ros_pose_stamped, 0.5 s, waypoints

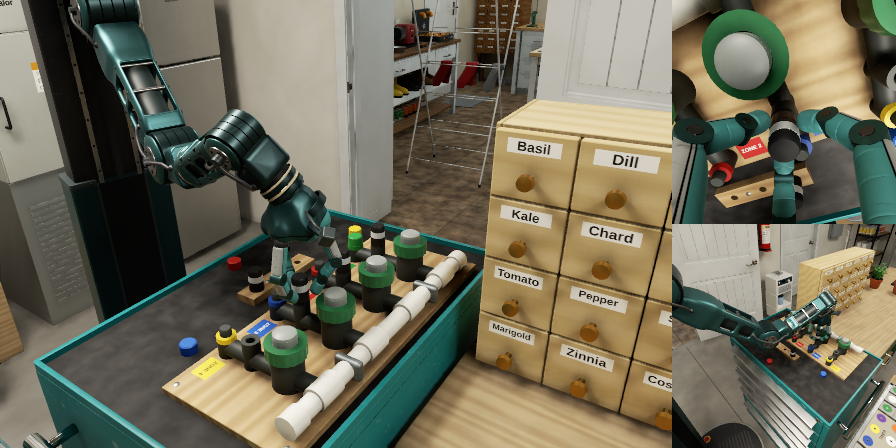R 629 44 72, 1 -1 -100, -59 -81 0, 28, tips 0 -22 151, 19 11 152, -19 11 151. Base. Camera 1226 -330 504, -73 54 -42, 61 79 -4
pose: {position: {x: 0.6285, y: 0.0444, z: 0.0716}, orientation: {x: 0.951, y: -0.310, z: 0.005, w: 0.002}}
gripper: {position: 0.0276}
thumb: {thumb_x: 0.0000, thumb_y: -0.0221, thumb_z: 0.1510}
index: {index_x: 0.0189, index_y: 0.0109, index_z: 0.1516}
middle: {middle_x: -0.0193, middle_y: 0.0111, middle_z: 0.1511}
base: {forward: 0.0000, left: 0.0000, turn_left: 0.000}

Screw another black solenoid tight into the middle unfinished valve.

pose: {position: {x: 0.6252, y: 0.0195, z: 0.0877}, orientation: {x: 0.952, y: -0.306, z: -0.001, w: 0.001}}
gripper: {position: 0.0343}
thumb: {thumb_x: 0.0000, thumb_y: -0.0252, thumb_z: 0.1520}
index: {index_x: 0.0225, index_y: 0.0123, index_z: 0.1527}
middle: {middle_x: -0.0219, middle_y: 0.0125, middle_z: 0.1522}
base: {forward: -0.0001, left: 0.0000, turn_left: 0.000}
